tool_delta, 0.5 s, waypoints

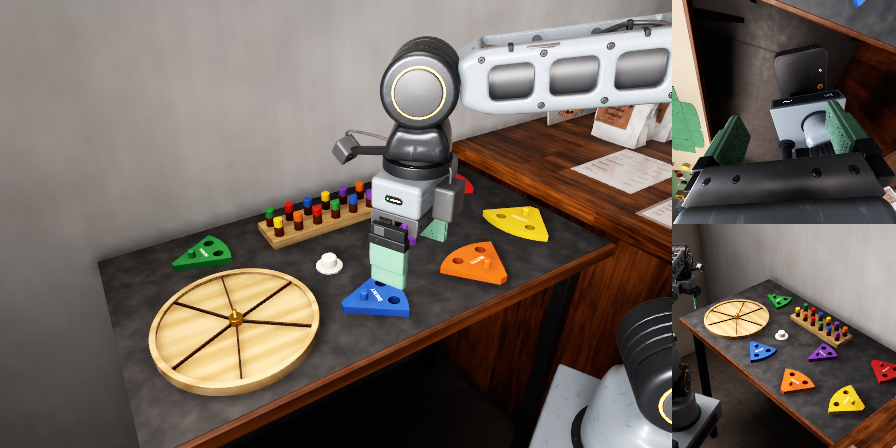R 76 312 442, 0 100 0, 56 0 83, 94. Base. Camera 621, -2 53 85, 100 3 0

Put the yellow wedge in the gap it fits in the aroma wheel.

R501501500500500500500 B569494396
